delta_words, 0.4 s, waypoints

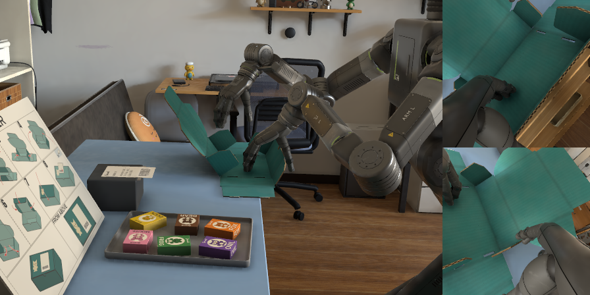R 53 381 1637, 2 100 1, -78 2 -63, 96, tips 15 -13 123, 24 106 124, 6 106 125, -10 40 66, -22 39 60. L 146 458 1429, 8 100 -3, 94 -8 -32, 96, tips 16 12 123, 21 -105 124, 4 -105 126, -12 -107 122, -28 -103 103. Base. Camera 1341, 1 27 96, 100 -3 0

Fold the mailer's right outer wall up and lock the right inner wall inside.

R left 7 down 17 away 4 tipnear 1 ccw 1 tipleft 1t500500500i500500500m500501501r500500500l500500500 L right 6 down 12 near 3 tipnear 1 tipright 3 close 9i500500500m500515502r500500499l500499500 B500500500
